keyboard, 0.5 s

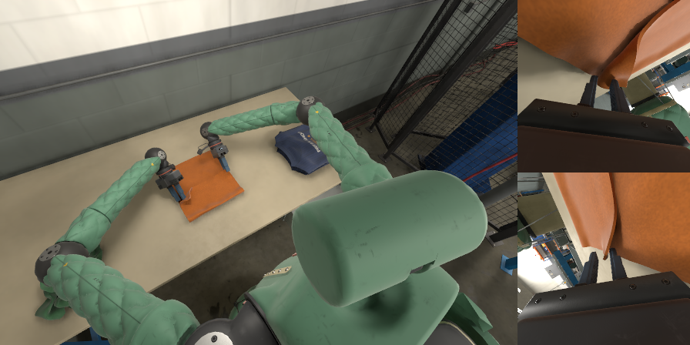R -75 988 690, 45 61 -66, -34 79 51, 22. L -273 988 519, 48 67 -56, 83 -56 5, 24. Base. Camera 1828, 7 82 57, 100 -9 0

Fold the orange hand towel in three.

R> a12 r8 w17 L> a16 r7 w18 j1
